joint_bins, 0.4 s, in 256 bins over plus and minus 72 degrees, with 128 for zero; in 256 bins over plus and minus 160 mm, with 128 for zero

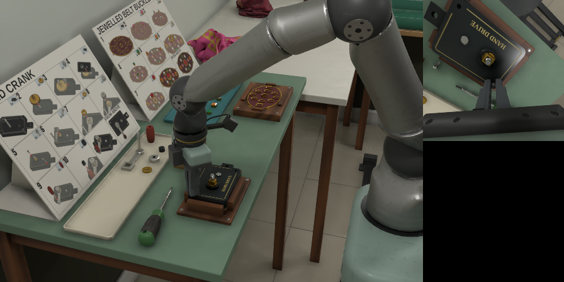R joints -57 29 -51 114 30 51 127, 473 126 57, 0 0 -100, -68 74 0, 8. Torso joints 464. Camera 129 976 729, 28 -81 -52, -95 -32 -1

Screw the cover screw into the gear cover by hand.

128 128 128 128 128 128 128 41 128
